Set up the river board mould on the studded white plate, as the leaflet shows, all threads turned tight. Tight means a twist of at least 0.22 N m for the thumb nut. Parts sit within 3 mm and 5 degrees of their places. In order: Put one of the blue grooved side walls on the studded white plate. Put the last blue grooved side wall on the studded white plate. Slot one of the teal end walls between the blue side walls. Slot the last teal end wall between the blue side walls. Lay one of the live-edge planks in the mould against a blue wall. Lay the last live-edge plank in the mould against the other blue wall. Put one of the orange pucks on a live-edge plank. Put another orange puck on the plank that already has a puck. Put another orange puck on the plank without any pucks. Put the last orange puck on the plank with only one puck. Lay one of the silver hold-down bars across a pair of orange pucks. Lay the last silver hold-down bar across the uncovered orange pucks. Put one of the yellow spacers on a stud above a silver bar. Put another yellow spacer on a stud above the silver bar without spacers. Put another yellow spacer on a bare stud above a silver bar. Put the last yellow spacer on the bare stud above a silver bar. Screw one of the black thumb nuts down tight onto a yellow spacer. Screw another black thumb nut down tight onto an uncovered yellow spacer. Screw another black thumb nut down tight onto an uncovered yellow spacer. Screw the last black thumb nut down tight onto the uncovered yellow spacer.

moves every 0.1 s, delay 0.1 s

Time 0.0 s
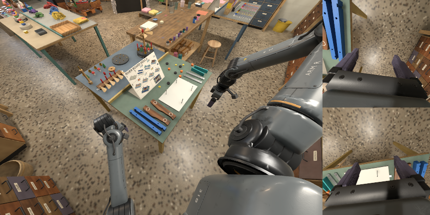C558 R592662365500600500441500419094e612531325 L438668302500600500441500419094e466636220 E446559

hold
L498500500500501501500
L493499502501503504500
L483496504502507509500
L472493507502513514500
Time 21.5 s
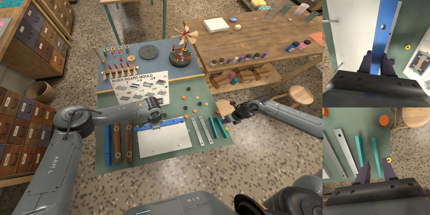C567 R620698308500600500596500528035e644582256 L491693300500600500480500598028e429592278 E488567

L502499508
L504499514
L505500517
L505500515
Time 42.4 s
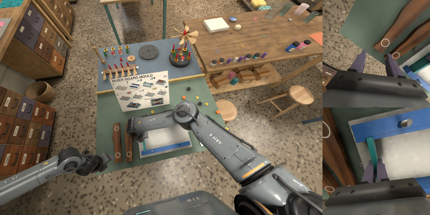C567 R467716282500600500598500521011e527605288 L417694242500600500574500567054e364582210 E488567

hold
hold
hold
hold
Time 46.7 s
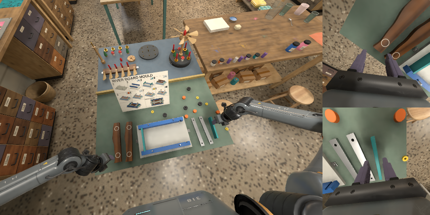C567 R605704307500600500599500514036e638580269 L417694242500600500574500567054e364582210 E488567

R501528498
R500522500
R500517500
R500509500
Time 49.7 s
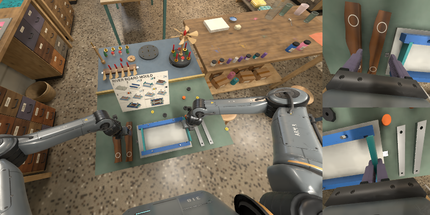C567 R547699298500600500598500520011e607590295 L436697284500600500599500512075e384587252 E488567

R499509500
hold
hold
hold
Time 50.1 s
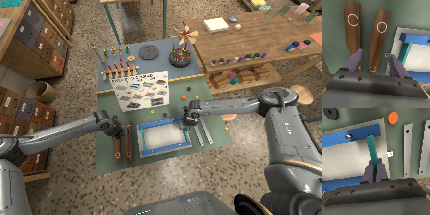C567 R542702298500600500598500520011e604592296 L436697284500600500599500512075e384587252 E488567

R501505499
R501510499
R500512499
R500510500
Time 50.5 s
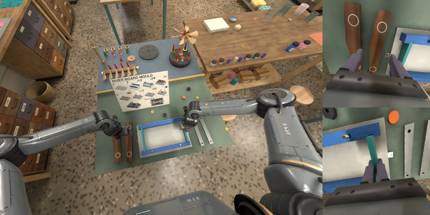C567 R542704297500600500598500520011e604593295 L436697284500600500599500513075e384587252 E488567

R500506500
hold
hold
hold
R500504500 L500505499
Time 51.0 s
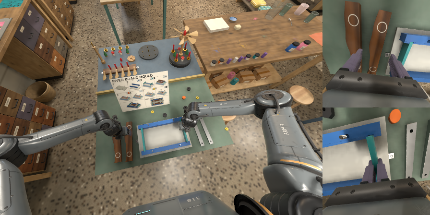C567 R542707297500600500598500520011e603595295 L436697284500600500599500513075e384587252 E488567

R500510500 L500512498
R500516499 L500523497
R500519499 L501531497
R500516500 L501533496
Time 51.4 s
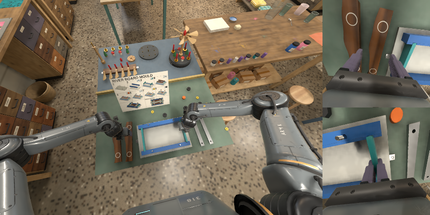C567 R542711297500600500598500520011e602597295 L436703283500600500599500512075e385590252 E488567

R500511500500500500515 L501531497
L500528498
R500501501 L500524499e508511503
L500519500
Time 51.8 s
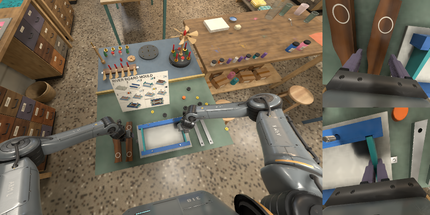C567 R542716297500600500598500520011e601600295 L437715282500600500599500513075e389598252 E488567

L500513500
L500506500
hold
L500500500
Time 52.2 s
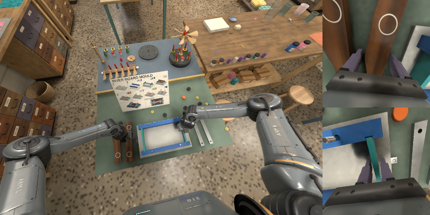C567 R542716297500600500598500520026e601600295 L437723282500600500599500513075e391601253 E488567

L500500500500500500460
L500500500500500500460
L500500500500500500460
hold
L500500500500500500460
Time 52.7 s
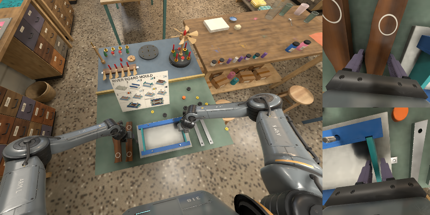C567 R542716297500600500598500520026e601600294 L437723282500600500599500512060e391601253 E488567

L500500500500500500490
L500500500500500500490
L500500500500500500490
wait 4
R500493500 L500493500
R502483500 L500483500
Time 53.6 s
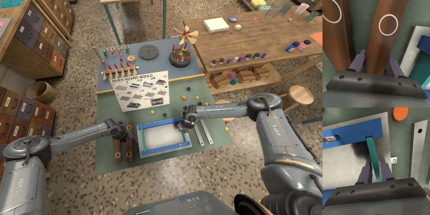C567 R542716297500600500598500520026e601600295 L437723282500600500599500513057e391601253 E488567

R508471503e513480501 L501469501
R517464504 L505457501
R532468508 L513456500
R544478510 L521463499500502500500
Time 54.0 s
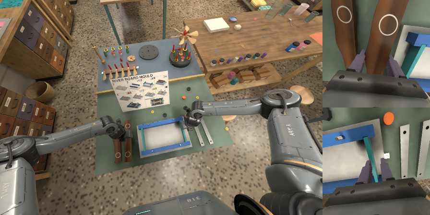C567 R548703299500600500598500520026e607592294 L438708282500600500599500513057e387595252 E488567

R551486511 L522475499500507500500
R551490511 L518486499499513500500
R549491511 L516492499499516500500
R546492511e526485477 L519494499500518500500e513494514
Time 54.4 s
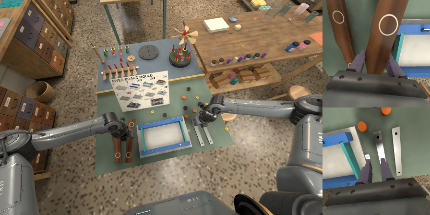C567 R567697303500600500598500520026e624584284 L446698282500600500600500502057e389590256 E488567

R533495508 L524495500500518500500
R519498505 L528496500500518500500
R508500502 L530496499500518500500
L532497498500518500500
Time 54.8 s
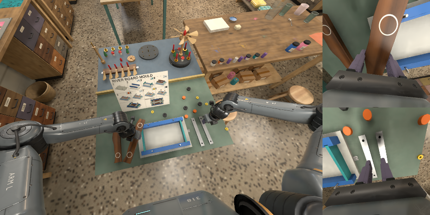C567 R582694307500600500598500520026e633580276 L458696281500600500596500471057e396589263 E488567

L532497499500518500500
L532497499499518500500
L532496499499518500500
L533496499500518500500
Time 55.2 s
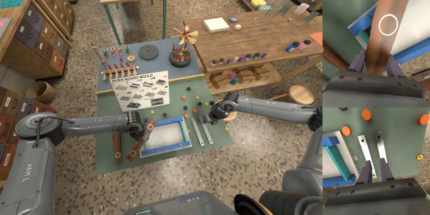C567 R583694307500600500598500520026e633580276 L472695281500600500584500445057e408589270 E488567

L532497499500518499500
L532497499500518499500
L532497499500518500500
L533497499500518500500e534494511
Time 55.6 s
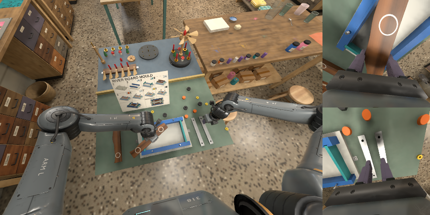C567 R582694307500600500598500520026e633580276 L485694280500600500568500426057e420590276 E488567

L533496499500518500500e534495509
L532496499500518500500e531498506
L530498498500518500500e531497505
L527499499500517500500e527498503
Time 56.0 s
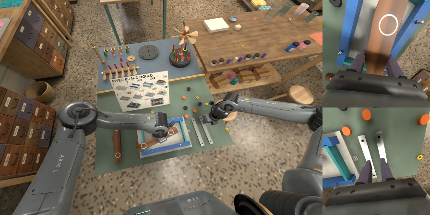C567 R582694307500600500598500520026e633580276 L499693280500600500544500410057e435588280 E488567

L522501500500515500500e522501501
L517506499500512500500e520503500
L512517499500506500500e517510498
R500500500 L509525500e514516496
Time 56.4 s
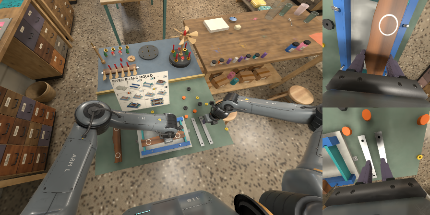C567 R583695307500600500598500520026e633580276 L509694279500600500522500403057e446589280 E488567

L505523500e509514496
L501517500
L499509500
hold
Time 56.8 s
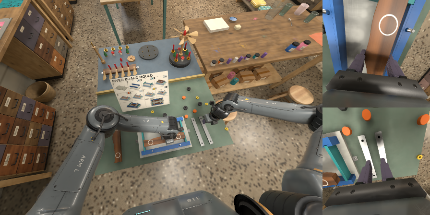C567 R583695307500600500598500520026e633580276 L512704279500600500521500402057e450594279 E488567

hold
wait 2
L500504500
L500510500
L501511500
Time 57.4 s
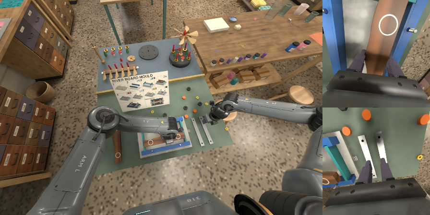C567 R583695307500600500598500520026e633580276 L512706279500600500521500402057e450595278 E488567

L501510500
hold
L499501500
hold
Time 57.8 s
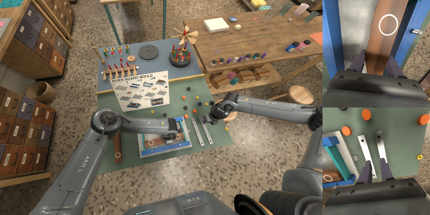C567 R583695307500600500598500520026e633580276 L512710279500600500521500402057e452598278 E488567

hold
hold
L500504500
L500510500e499512496
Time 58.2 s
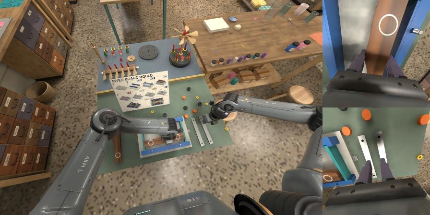C567 R583695307500600500598500520026e633580276 L512710279500600500521500402057e452598278 E488567

L500515500e498519493
L499518500e501517493
L500516500
L501511500500501500510
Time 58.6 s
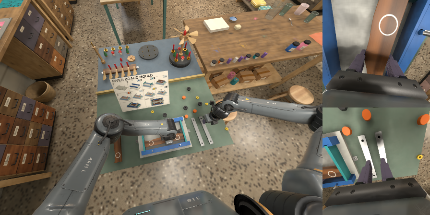C567 R583694307500600500598500520026e633580276 L512717279500600500521500402057e452604275 E488567

L500505500500501500507
hold
hold
hold
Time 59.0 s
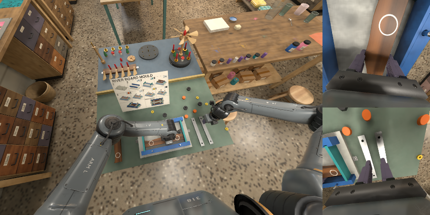C567 R583694307500600500598500520026e633580276 L512719279500600500520500402060e453606274 E488567

L500500500
hold
hold
L500495500
L500490501
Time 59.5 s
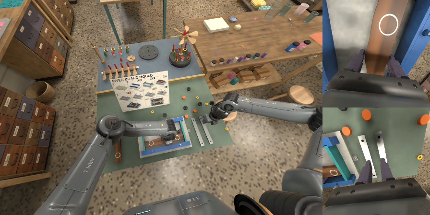C567 R583694307500600500598500520026e633580276 L512719279500600500520500402064e453606274 E488567

L500485504
L500483508500499500460
L498489518500500500460
L497497525500500500460
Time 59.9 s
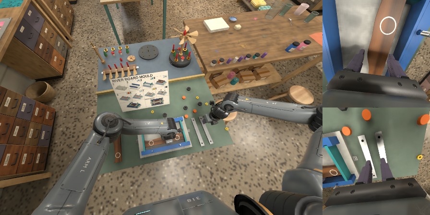C567 R583694307500600500598500520026e633580276 L512713281500600500521500402064e451602276 E488567

L497500522
L498500514
L498500506500500500460
L499501501500500500465
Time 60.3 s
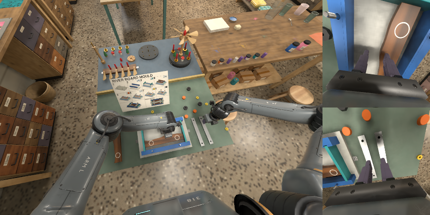C567 R583694307500600500598500520026e633580276 L511712290500600500521500402035e452601277 E488567

L500506500
L500512499
L501513496
L501511494
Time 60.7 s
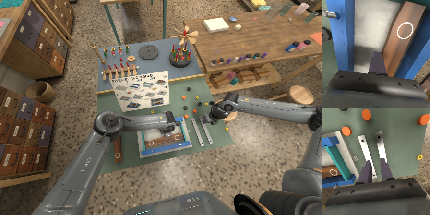C567 R583694307500600500598500520026e633580276 L510715290500600500521500402000e453602276 E488567

L502507491
L502503488
L503500487
L502500489
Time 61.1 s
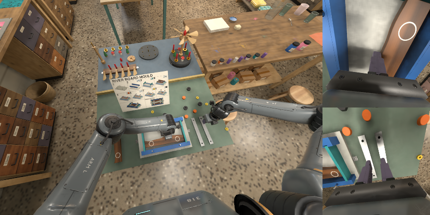C567 R583694307500600500598500520026e633580276 L511718286500600500521500402000e453605275 E488567

L501500494
hold
L500499501
L500498503
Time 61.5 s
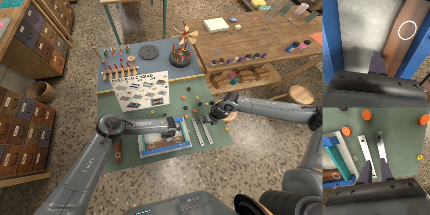C567 R583694307500600500598500520026e633580276 L512718283500600500521500402000e453605275 E488567

L499499504
hold
L500500500
hold
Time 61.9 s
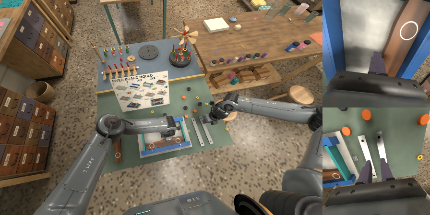C567 R583694307500600500598500520026e633580276 L512718284500600500521500402000e453605275 E488567

L500498500
L499493500
L498487501500500500540
L491482501500499500540
L484480499500497500540
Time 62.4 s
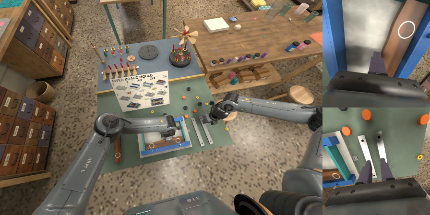C567 R583694307500600500598500520026e633580276 L511715285500600500521500402000e452603276 E488567

L480486499500492500540
L478493499500486500540
L471496499500483500540
L464496499500482500540
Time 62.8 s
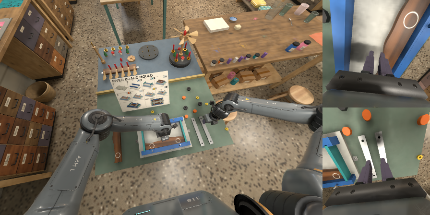C567 R583694307500600500598500520026e633580276 L503708284500600500533500406024e441599277 E488567

L461495499500482500536
L461495499500483500500
L461495499499483500500
L461495499499482500500
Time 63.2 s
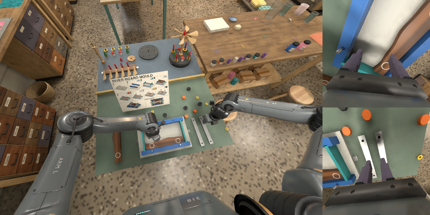C567 R583694307500600500598500520026e633580276 L486706284500600500557500418074e424598274 E488567

L461495499500482500500
L461495499500482500500
L461495499500482500500
L461495500500483500500
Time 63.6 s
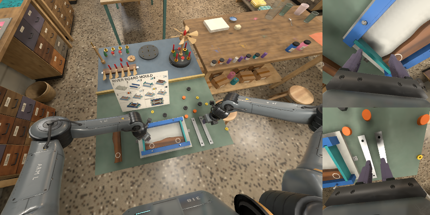C567 R583694307500600500598500520026e633580276 L469704283500600500578500437074e408596268 E488567

L461495499500483500500
L462495499500482501500
L462495499500482501500e474490481
L461495499500483500500
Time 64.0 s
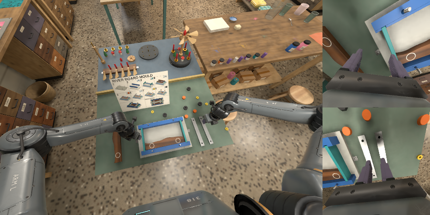C567 R582694307500600500598500520026e633580276 L452702283500600500592500460074e394593259 E488567

L461495499500483500500
L461496499500482500500
L462495500500482500500
L461495499500482500500
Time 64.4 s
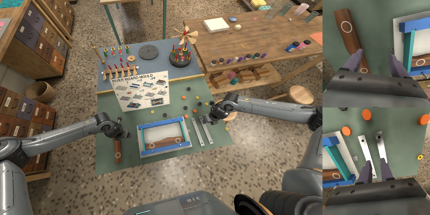C567 R582695307500600500598500520026e633580276 L434700282500600500599500487074e382590249 E488567

L462495499500483500500
L465496499500484500500
L473497500500488500500
L483498500500492500500
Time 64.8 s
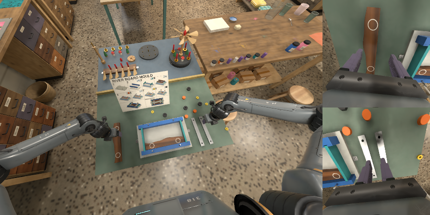C567 R582695307500600500598500520026e633580276 L418697282500600500599500513074e374587238 E488567

L492499500
hold
hold
L500506499
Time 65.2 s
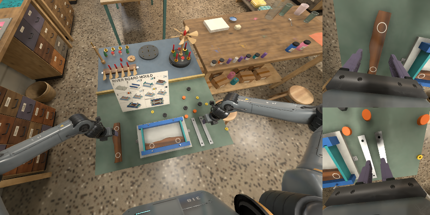C567 R583695307500600500598500520026e633580276 L413697282500600500598500520074e373586236 E488567

L500513498
L501523496e505508506
L502531496
L502533496
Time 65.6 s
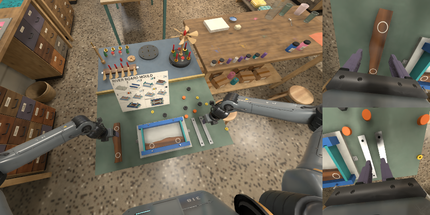C567 R582695307500600500598500520026e633580276 L413703281500600500598500520074e374588237 E488567

L501532497
L500528498
L500524499500500500500
L500519500
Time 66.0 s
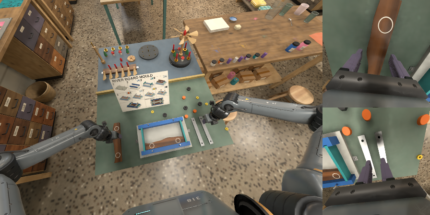C567 R583694307500600500598500520026e633580276 L413717280500600500598500520074e378595239 E488567

L500513500
L500506500
L500502500
hold
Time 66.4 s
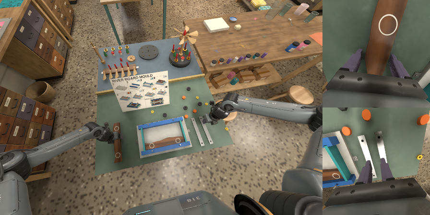C567 R583694307500600500598500520026e633580276 L413723280500600500598500520074e380599241 E488567

L500500500500500500460
L500500500500500500460
L500500500500500500460
hold
L500500500500500500460
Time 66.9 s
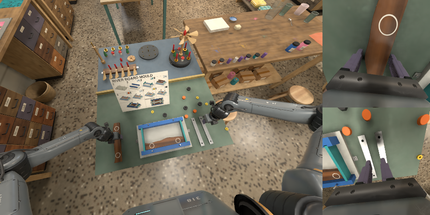C567 R583694307500600500598500520026e633580276 L413723280500600500598500520065e380599241 E488567

L500500500500500500460
L500500500500500500490
L500500500500500500490
L500500500500500500490
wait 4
L500493500
L501483500
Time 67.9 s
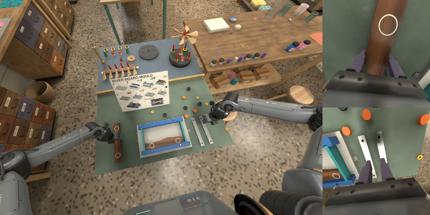C567 R583694307500600500598500520026e633580276 L413723280500600500598500520057e380599241 E488567

L503469501
L507458502
L515459503e495481502
L521467503499498500500e501487508
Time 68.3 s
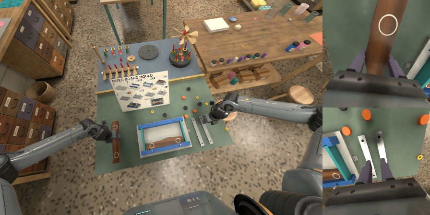C567 R583694307500600500598500520026e633580276 L415710280500600500598500520057e376593238 E488567

L521479503499492500500e504495509
L518488503500485500500e505500508
L518492503500482500500e506501509
L520493503500482500500
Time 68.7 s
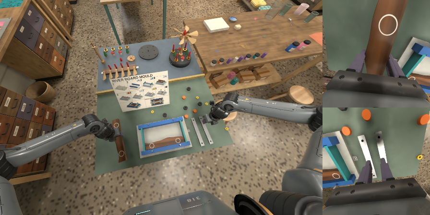C567 R583694307500600500598500520026e633580276 L425700281500600500593500536057e377590242 E488567

L527493504500483500500
L532494504500482500500
L534494505500482500500
L534494505500482500500
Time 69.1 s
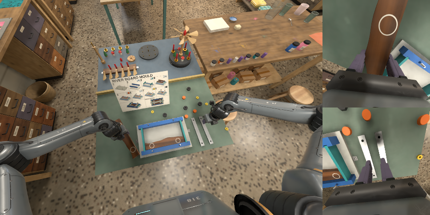C567 R583695307500600500598500520026e633580276 L437697283500600500580500560057e382592247 E488567

L534494505500482499500
L535494505499482499500
L534494505499482500500
L535494505500482500500e524503520
